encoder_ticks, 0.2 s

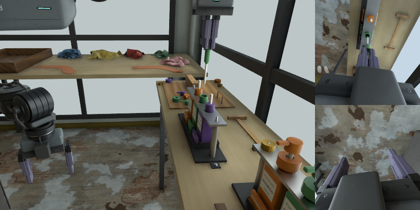R joints 7 -5 -37 91 0 -99 38, 391 24 751, 0 0 -100, 0 -100 0, 94. L joints 125 -10 112 105 66 30 -21, 427 481 1086, -1 0 -100, 29 96 0, 7. Torso joints 420. Base. Camera 938 128 1163, -85 34 -40, 37 93 1
2125,1989,1624,3078,2045,920,2478,94,3467,1932,3324,3238,2803,2384,1811,7,420,0,0,2048

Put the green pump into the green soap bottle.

2125,1988,1625,3077,2045,921,2478,94,3438,1935,3345,3231,2788,2349,1819,0,421,0,0,2048
